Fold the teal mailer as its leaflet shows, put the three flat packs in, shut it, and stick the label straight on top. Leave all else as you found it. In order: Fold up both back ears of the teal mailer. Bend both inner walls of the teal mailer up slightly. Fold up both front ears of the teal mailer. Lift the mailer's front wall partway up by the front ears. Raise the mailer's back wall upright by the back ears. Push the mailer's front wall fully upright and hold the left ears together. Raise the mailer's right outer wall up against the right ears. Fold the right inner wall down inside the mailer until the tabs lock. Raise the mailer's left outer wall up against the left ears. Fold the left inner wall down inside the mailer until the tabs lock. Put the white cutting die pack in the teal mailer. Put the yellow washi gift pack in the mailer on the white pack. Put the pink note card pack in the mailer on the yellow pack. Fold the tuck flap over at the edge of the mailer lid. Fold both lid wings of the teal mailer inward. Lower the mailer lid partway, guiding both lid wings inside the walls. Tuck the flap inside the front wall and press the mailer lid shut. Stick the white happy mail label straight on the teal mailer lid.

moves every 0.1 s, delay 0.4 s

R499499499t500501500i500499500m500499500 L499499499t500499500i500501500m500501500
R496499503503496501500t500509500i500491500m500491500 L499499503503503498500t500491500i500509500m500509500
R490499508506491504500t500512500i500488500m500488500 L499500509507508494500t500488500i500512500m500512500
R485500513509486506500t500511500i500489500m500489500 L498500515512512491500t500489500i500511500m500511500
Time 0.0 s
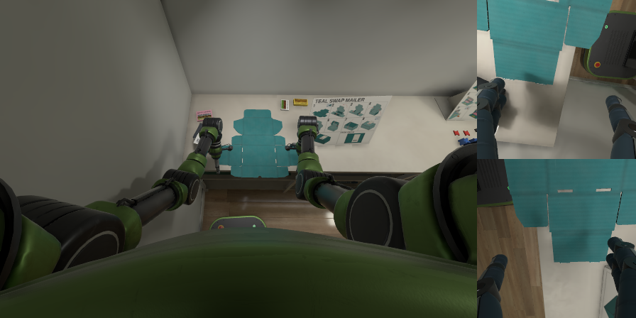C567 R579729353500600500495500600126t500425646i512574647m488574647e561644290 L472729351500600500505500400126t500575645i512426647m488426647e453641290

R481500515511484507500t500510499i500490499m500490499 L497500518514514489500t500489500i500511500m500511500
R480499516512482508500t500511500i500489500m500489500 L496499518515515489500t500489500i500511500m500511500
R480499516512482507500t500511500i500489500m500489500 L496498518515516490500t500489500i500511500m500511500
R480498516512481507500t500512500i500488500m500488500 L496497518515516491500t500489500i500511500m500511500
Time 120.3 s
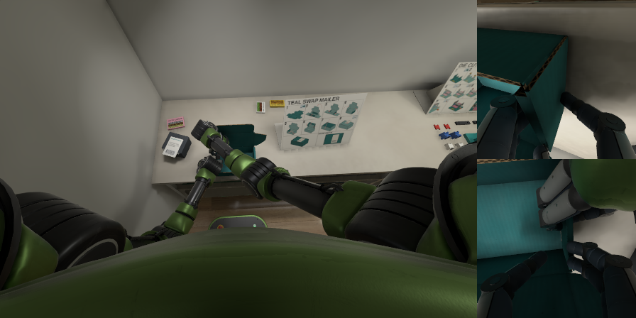C566 R476719358491600502400492496025t500479646i512522646m488521647e518634297 L470733348528586542404528507007t500513645i512489645m488489645e444651248

hold
Ri500498500m500501499
Rt500501500i500496500m500499499 Lt500496499m500507497
R505498498502500498500t500493500i500506500m500507500 Lt500498499i500502499m500504498
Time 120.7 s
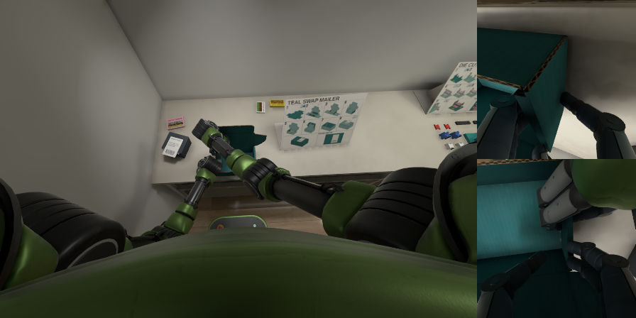C566 R475719358490599501401490496023t500479646i512519648m488519648e519634295 L470733347528586542404528507006t500512644i512489645m488489645e443651246

R511490498503500496500t500485500i500516499m500516500 Lt500500499i500499500m500499500
R526486497504500497500t500478500i500521499m500522500 Lt500502500i500498500m500498500
R543486496504500501500i500520498 L501499500t500503500i500497500m500497500
R559489494504500505500i500512498 Lt500504501i500496500m500496500
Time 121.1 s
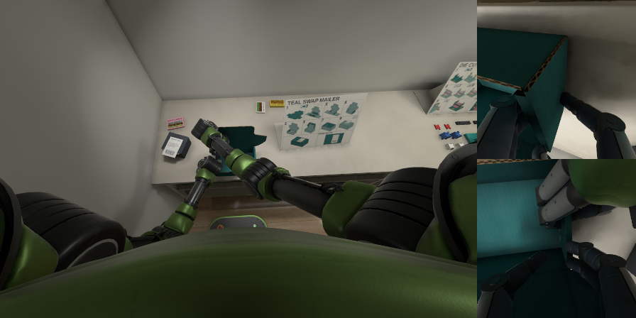C566 R476718358491600502401491496024t500479646i512519649m488520647e519634295 L470733347528586542404528507006t500512644i512489645m488489645e444651246

R569490493504500507500i500505499 Lt500508500i500493500m500493500
R571489492504500506500 L501489499500500501500t500507501i500493501m500493501
R570487490505500505500 L500475498498500501500t500503501i500497501m500498501
R567482488505500503500 L497458497497500502500t500508501i500491501m500492501
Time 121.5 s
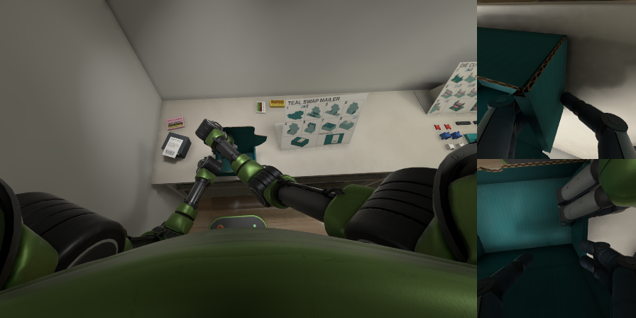C567 R487715357491599506400491496066t500458646i512541647m488540647e529642287 L470734347528586542404528507012t500515644i512486646m488486645e444651246

R565478486505501501500 L495445497496501503500t500516500i500484500m500484500
R562472487504502499500 L488438499496500503500t500524500i500476500m500476500
R561468490504502497500 L479438503497499504500t500527500i500473500m500473500
R559465496504502497500 L471439507498498504500t500528500i500472500m500472500
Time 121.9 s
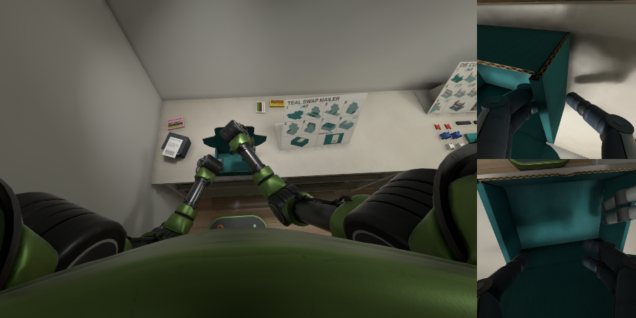C567 R508711354484598511401485495068t500457646i512542647m488541647e544649273 L470727347527587540404527507025t500522645i512479646m488480646e442651244

R557463502504502497500 L466441510499497504500t500523500i500475500m500475500
R553460510504502497500 L464442511499497504500t500516499
R546458519505502496500 L462444511499496504500
R533457531505502496500 L458447512499496505500
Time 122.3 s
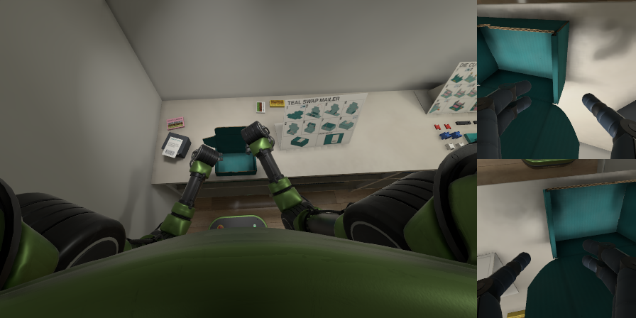C566 R528701352486598516401486496068t500457646i512542647m488541647e551651262 L464708348524590537403524505084t500551646i512450647m488451647e442651243

R517459542505502496500 L454451513498495505500
R503464552504503496500 L450457515498495506500t500501500
R494470559504503496500 L446462519497494506500
R488477562504502496500 L445469525497494506500
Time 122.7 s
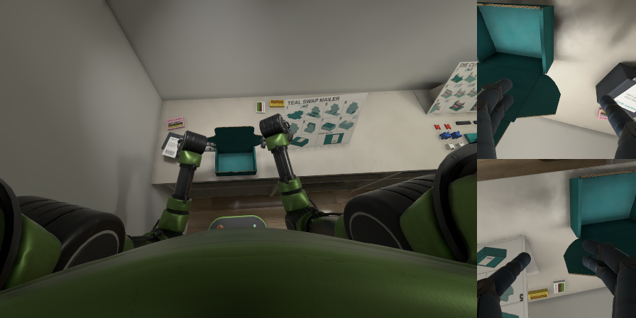C566 R544688357489597521401489497068t500457646i512542647m488541647e552651263 L452689351519591537402519501115t500567645i512434647m488435647e444651247

R484482564504502497500 L446476532497493506500
R483486564504502497500 L450484539496493506500
R484488565504502497500 L453491546496492507500
R489491566504502497500 L456495551496492506500
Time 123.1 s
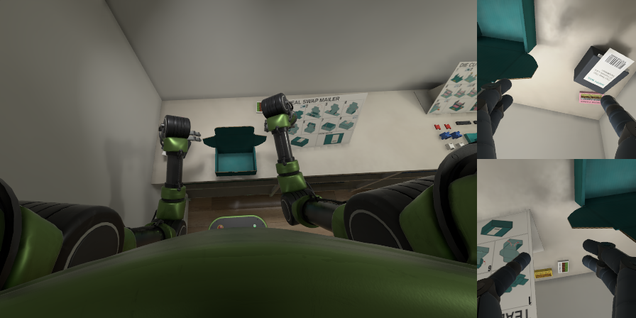C566 R544678375494597525400494500068t500457646i512542647m488541647e549648280 L435676357511593535401514495116t500568645i512434647m488434647e444651257

R496494567504502496500 L456497553496492506500
R503496563504502496500 L459498550496492505500
R508498556503502497500 L464498545496493505500
R508498540 L474498532497494503500
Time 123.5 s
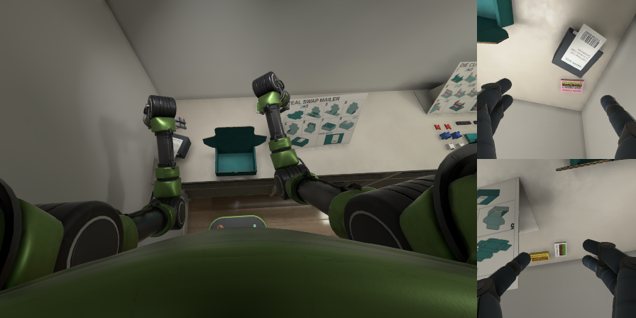C567 R539674396498596529400497502068t500457646i512542647m488541647e543640299 L419673371502595531401507486116t500568645i512434647m488434647e442647275

R506498522502501499500 L485498518
L494498506
hold
hold
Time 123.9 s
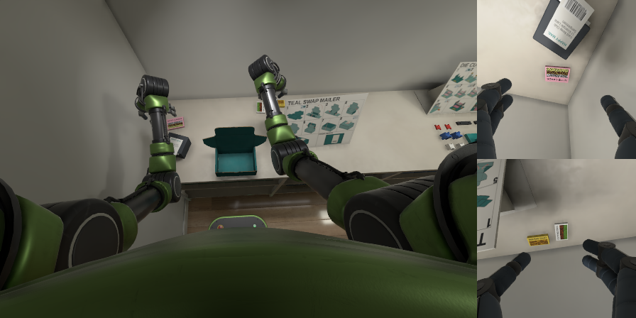C567 R540673413502595531400501504068t500457646i512542647m488541647e541631310 L408673385496596527402501479116t500568645i512434647m488434647e439642288

hold
hold
hold
L501499500
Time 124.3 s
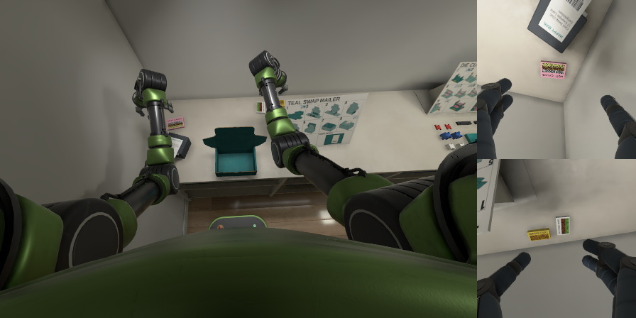C567 R541673417503595532400501504068t500457646i512542647m488541647e541627315 L405672388494596526403500477116t500568645i512434647m488434647e438639294

hold
hold
L501499499
hold
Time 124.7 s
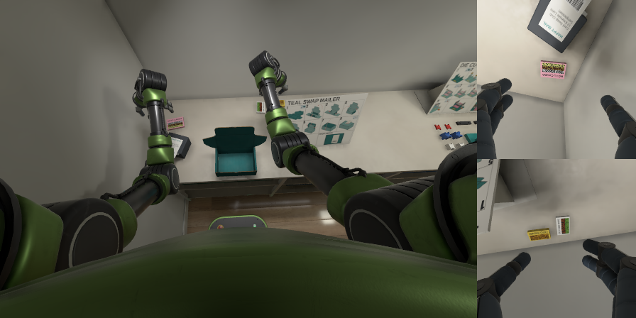C567 R541673417503595532400501504068t500457646i512542647m488541647e541627315 L405673388494596526403500477116t500568645i512434647m488434647e438639294

hold
B501500500
B507501500
B518502500
B530503500
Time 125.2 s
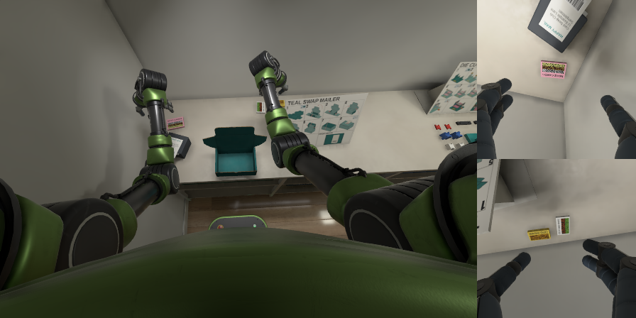C567 R541673417503595532400501504068t500457646i512542647m488541647e541627315 L405672388494596526403500477116t500568645i512434647m488434647e438639294

B538504500
B541505500
R500502502 B540505500
B535504500
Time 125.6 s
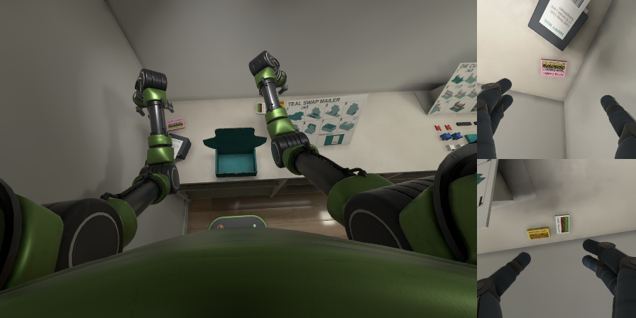C566 R541672419503594533400501504068t500457646i512542647m488541647e541627318 L405672390494596527403500477116t500568645i512434647m488434647e437639297

B526503500
B513501500
hold
hold
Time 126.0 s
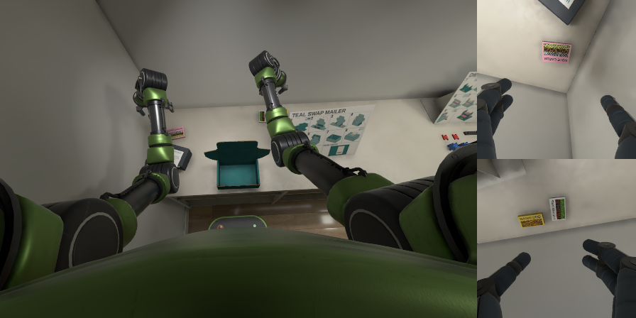C567 R541674417503595532400501504068t500457646i512542647m488541647e541627315 L406673388494597526403500477116t500568645i512434647m488434647e438639294

hold
hold
hold
hold
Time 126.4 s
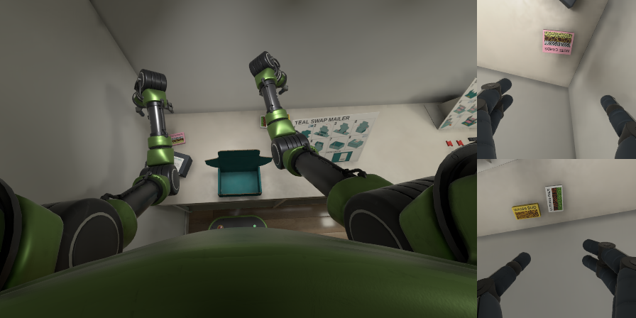C567 R541673416503595532400501504068t500457646i512542647m488541647e541628313 L406672387494596526403500477116t500568645i512434647m488434647e438639292

hold
hold
hold
hold
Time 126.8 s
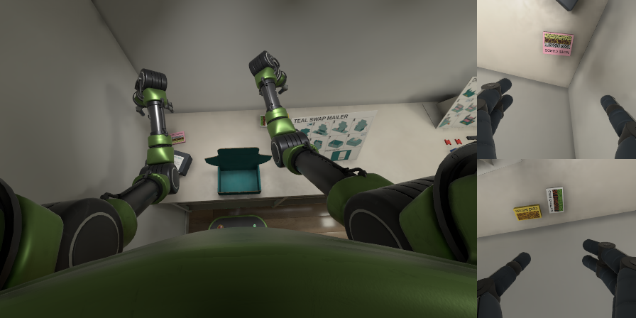C567 R541673418503595532400501504068t500457646i512542647m488541647e541627316 L405673389494596526403500477116t500568645i512434647m488434647e438639295

hold
hold
hold
hold
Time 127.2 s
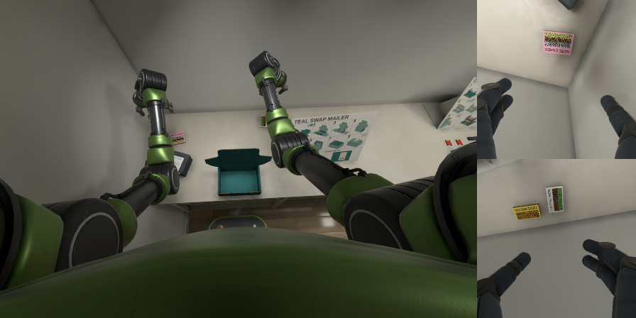C567 R541673417503595533400501504068t500457646i512542647m488541647e541627315 L405672388494596526403500477116t500568645i512434647m488434647e438639294

R501502498e500501502 L501502498e500502502
R501507498e500507502 L501507498e500507502
R501515498e500514502 L501514498e500515502
R500522499e500520502 L500522499e500521502
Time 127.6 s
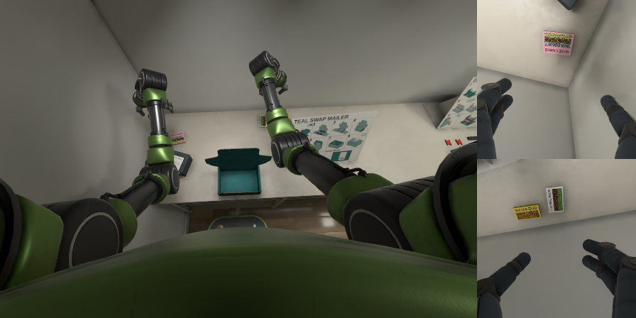C567 R541673417503595532400501504068t500457646i512542647m488541647e541627315 L405673388494596526403500477116t500568645i512434647m488434647e438639294

R500529499e500524502 L500529499e500525502
R500533499e500526502 L500533499e500527501
R500532499e500526502 L500532499e500527501
R501529498e500526502 L501529499e500527501
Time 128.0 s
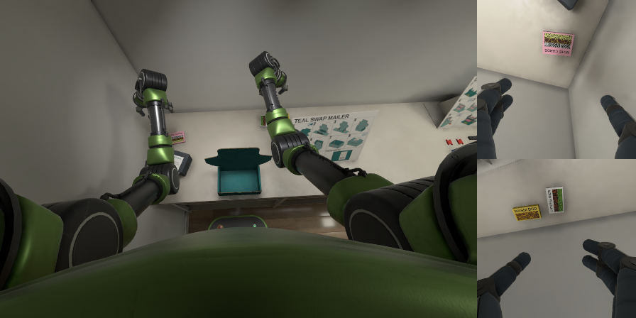C567 R541673418503595533400501504068t500457646i512542647m488541647e541627316 L405673388494596526403500477116t500568645i512434647m488434647e438639294

R501527498e500526502 L501527499e500527502
R501527498e500526502 L501527498e500527502
R501526499e500526502 L500526499e500527502
R500526499e500526503 L500526499e500527502
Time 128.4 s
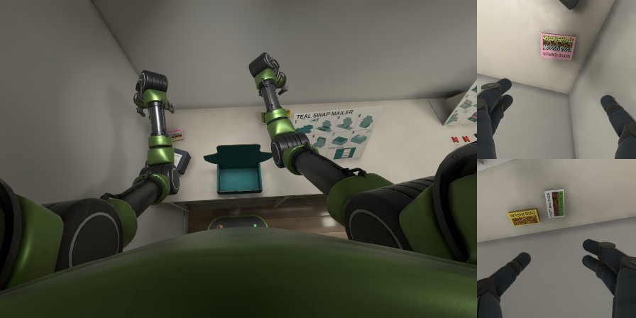C567 R541675417503595532400501504068t500457646i512542647m488541647e541629315 L405674388494596526403500477116t500568645i512434647m488434647e438640294

R500527499e500526503 L500526499e500527502
R500527499e500526502 L500527499e500527502
R500527499e500526502 L500527499e500527502
R501527499e500526502 L501527499e500527502
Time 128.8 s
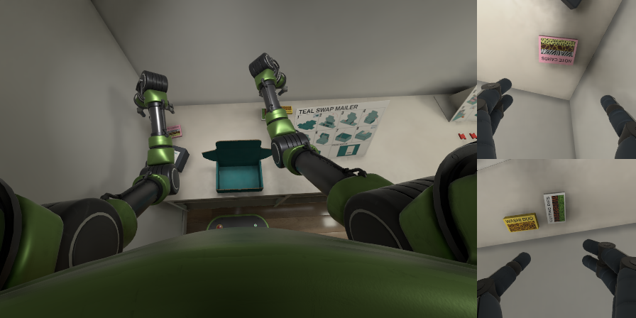C567 R541675418503595532400501504068t500457646i512542647m488541647e541629315 L405674388494596526403500477116t500568645i512434647m488434647e438640294

R501526499e500526502 L501526499e500527502
R501526499e500526502 L501526499e500527502
R500527499e500526502 L500527499e500527502
R500525498e500526502 L500525499e500527502
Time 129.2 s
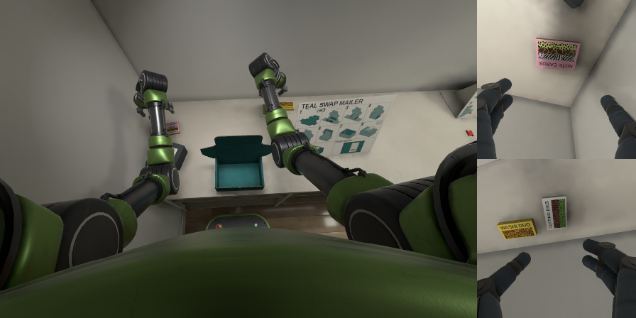C567 R541675418503595532400501504068t500457646i512542647m488541647e541629315 L405674388494596526403500477116t500568645i512434647m488434647e438640294

R500520498e500525502 L500520499e500526503
R500513498e500518502 L500513499e500518503
hold
hold
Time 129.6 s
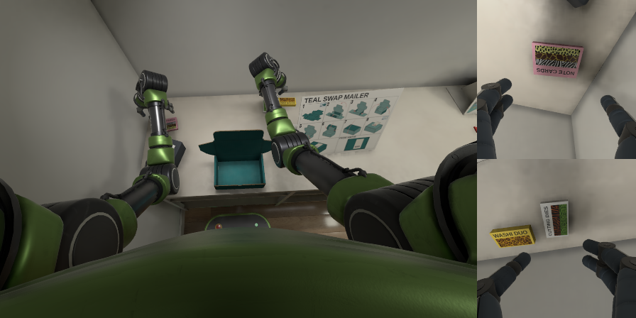C567 R541675418503595532400501504068t500457646i512542647m488541647e541628316 L405674389494596526403500477116t500568645i512434647m488434647e438640294

R501500499
hold
hold
R501511501496500500500
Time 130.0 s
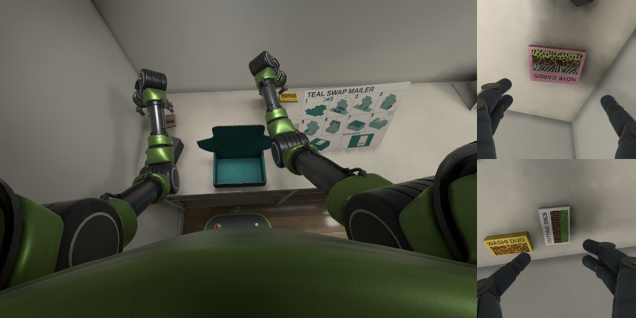C567 R541673417503595532400501504068t500457646i512542647m488541647e541627315 L405672388494596526403500477116t500568645i512434647m488434647e438639294

R501523503493500501500
R501533504490500501500
R501536504489500502500
R501532502491500502500
R501527500
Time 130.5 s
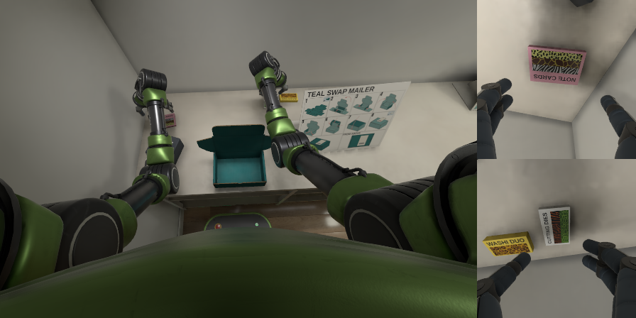C567 R541675418503595531400501504068t500457646i512542647m488541647e541626318 L405673389494596526403500477116t500568645i512434647m488434647e438639295

R501523498 L501499498
R500520498500500500500
R501514498
hold
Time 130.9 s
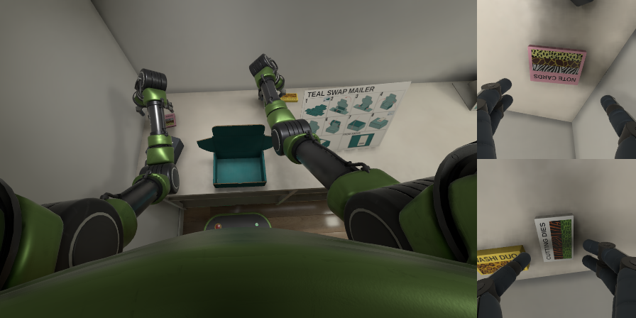C567 R542686419501598520400500504068t500457646i512542647m488541647e540618325 L405673388494596526403500477116t500568645i512434647m488434647e438639294

hold
Rt500504500i500496501m500496500
Rt500505500i500495501m500495500
hold
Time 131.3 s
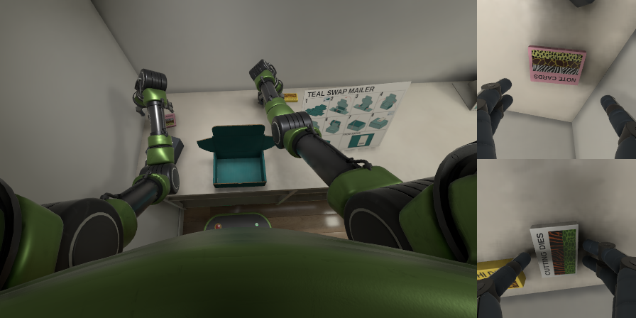C567 R542692419501598519400500504068t500457646i512542646m488541647e540615327 L405673388494596526403500477116t500568645i512434647m488434647e438639294

R501502498t500505500i500495500m500495500
Rt500505500i500495500m500495500
Rt500505500m500495500
Rt500505500i500500501m500495500
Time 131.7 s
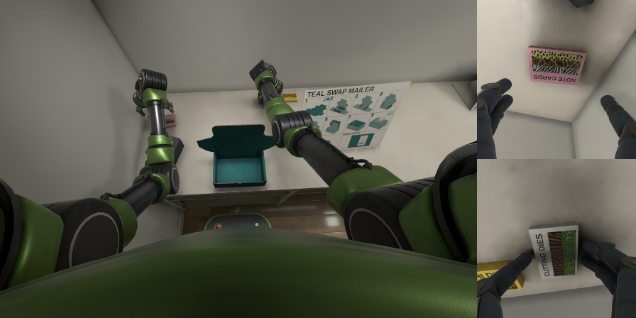C567 R541692419500598519400499504064t500460646i512541646m488539647e540615327 L405673389494596526403500477116t500568645i512434647m488434647e438639295

Rt500502499i500498500m500498499
Rt500505499i500495500m500496499
Rt500508498i500492500m500493499
Ri500491500m500492499
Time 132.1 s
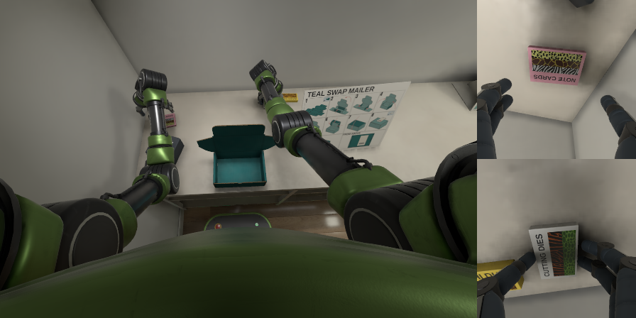C567 R541692419500598519400499504056t500465646i512540646m488534647e540615327 L405673389494596526403500477116t500568645i512434647m488434647e438639295

Rt500508499i500491500m500491499
Rm500489498
Rt500508499
Rm500488498
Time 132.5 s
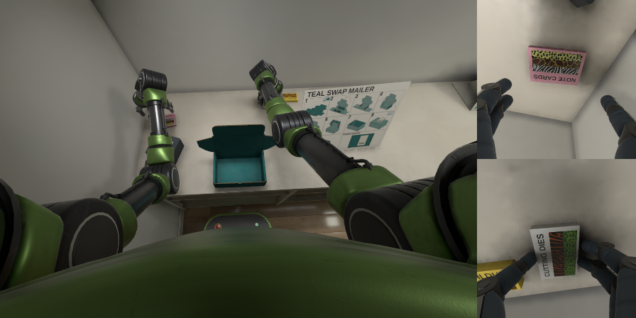C567 R541692419500598519400499504053t500467645i512539646m488535647e540615327 L405673389494596526403500477116t500568645i512434647m488434647e438639295

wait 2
R502500497 L501498500
R502497497e499492502 L501494500e500494502
R502491498e499486503 L501488499e500488502
R502483498e499478503 L500481499e500481501
R501474498e499473503 L500475498e500476502
R500467497e500471501 L500469498e500472502
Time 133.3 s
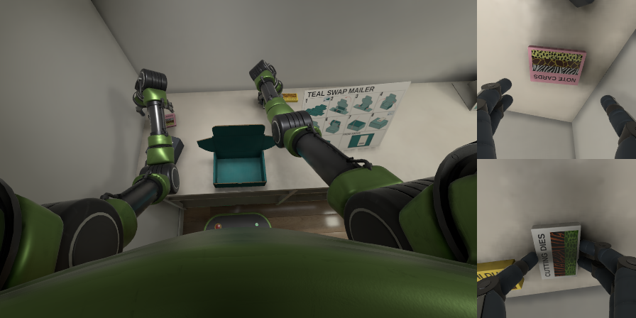C567 R541692419500598519400499504050t500468645i512536646m488534647e540616327 L406672389494596526403500477116t500568645i512434647m488434647e438639295

R500464498e500470501 L500466499e500470503
R500466498e500469502 L500467499e500470503
R501468498e500469502 L500468499e500470503
R501469498e500468503 L501469499e500470503
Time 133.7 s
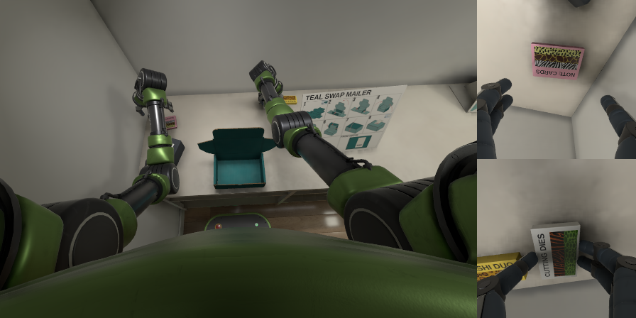C567 R542692419501598519400500504050t500468645i512536646m488534647e540616326 L405672388494596526403500477116t500568645i512434647m488434647e438639294

R501469498e500468503 L501469499e500470503
R501471498e499467504 L501471499e500470502
R500471498e499467504 L500471499e500470502
R500470498e499467504 L500471499e500470502
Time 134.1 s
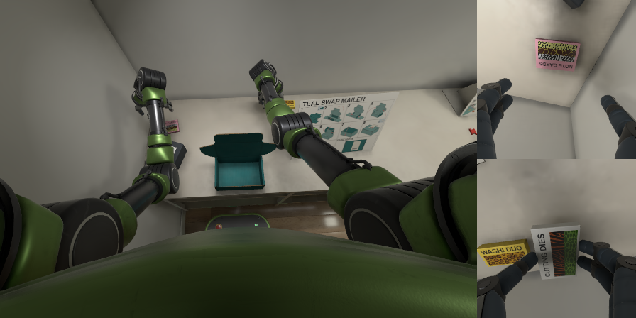C567 R542691419501598519400500504050t500468645i512536646m488534647e540616326 L405671388494596526403500477116t500568645i512434647m488434647e438639295

R500469498e499467503 L500471499e500470502
R501470498e500467503 L500471499e500470502
R501471498e500467504 L501471499e500470502
R501471498e500467504 L501471499e500471502
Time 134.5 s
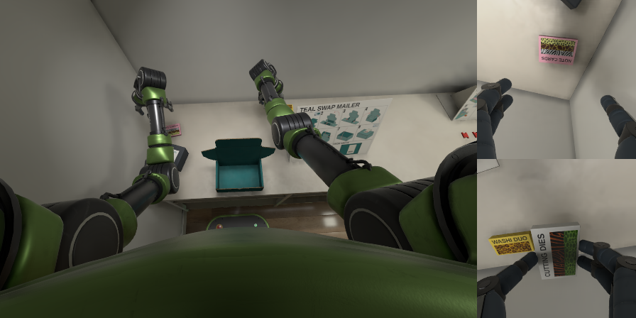C567 R542691419501598519400500504050t500468645i512536646m488534647e540616326 L405671388494596526403500477116t500568645i512434647m488434647e438639295

R501470498e499467504 L501471499e500471502
R501470498e499467504 L500471499e500470502
R500469498e499467503 L500470499e500470502
R500470498e499467504 L500470498e500470502
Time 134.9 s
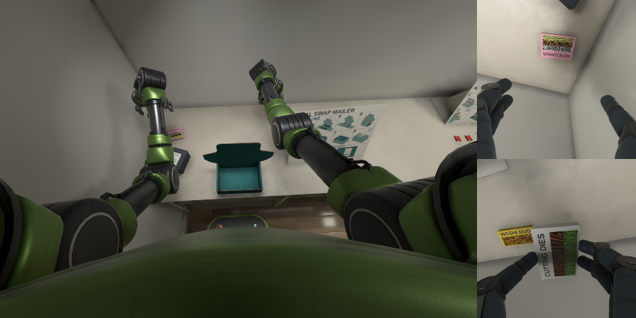C567 R542691419501598519400500504050t500468645i512536646m488534647e540616326 L405671388494596526403500477116t500568645i512434647m488434647e438639295

R500472498e499466504 L501472498e500471502
R501476498e499464506 L501476498e500471501
R501481498e499468506 L501482499e500476501
R501488498 L500488499
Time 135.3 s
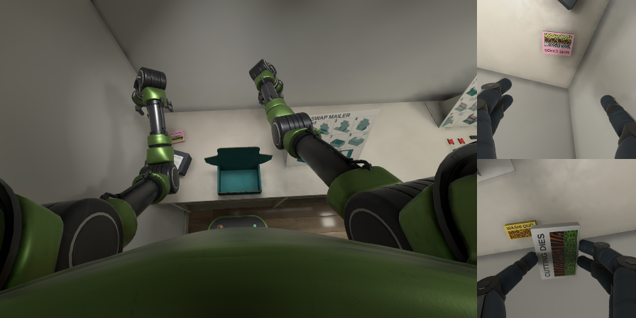C567 R542691419501598519400500504050t500468645i512536646m488534647e540616326 L405671388494596526403500477116t500568645i512434647m488434647e438639294

L500494499
hold
hold
R500496485
